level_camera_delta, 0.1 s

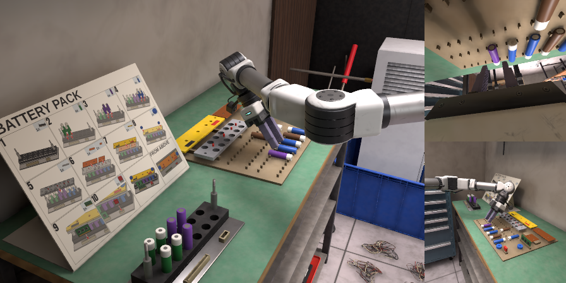R 172 498 985, 51 82 -27, 46 0 89, 31. Base. Camera 557, 0 45 89, 100 0 0

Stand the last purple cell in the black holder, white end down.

R500511501501500500500
